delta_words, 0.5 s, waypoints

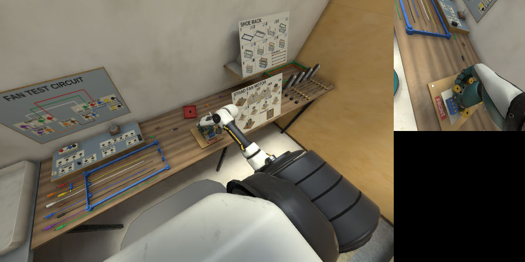R 51 656 451, 2 100 0, -93 2 36, 23, tips 14 28 124, 24 66 125, 6 66 125, -10 41 58, -22 40 53. Base. Head -29 55. Camera 1553, 0 82 57, 100 0 0

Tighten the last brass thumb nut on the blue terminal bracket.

R left 1 down 2 away 2 tipnear 1 ccw 56 tipleft 1 open 1t500500500i500501500m500500500r500499505l500499506 B500500500
